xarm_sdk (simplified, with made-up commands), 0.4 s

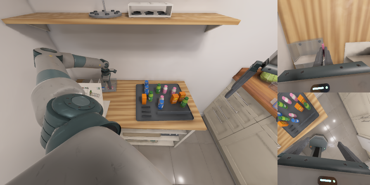R 516 -86 456, 0 0 -100, 0 -100 0, 128. L 385 740 67, 0 0 -100, -65 -76 0, 8. Base. Head 45 47. Camera 111 60 717, 48 48 -73, 71 -71 0
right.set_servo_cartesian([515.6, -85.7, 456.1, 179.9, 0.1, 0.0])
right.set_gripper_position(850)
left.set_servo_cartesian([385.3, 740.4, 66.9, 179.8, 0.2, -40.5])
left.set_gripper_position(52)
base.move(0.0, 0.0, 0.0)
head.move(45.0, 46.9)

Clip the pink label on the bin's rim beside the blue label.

right.set_servo_cartesian([515.2, -85.8, 456.4, 180.0, 0.0, 0.0])
left.set_servo_cartesian([385.6, 740.7, 65.6, 179.9, 0.2, -40.5])
left.set_gripper_position(198)
head.move(44.9, 46.8)
